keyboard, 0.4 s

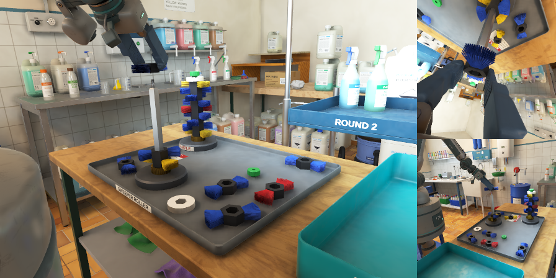R -158 4 686, 19 72 66, -96 0 28, 45. Camera 303, -1 28 96, 100 4 0

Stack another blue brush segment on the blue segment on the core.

> d2 f32 w1 k1 x9
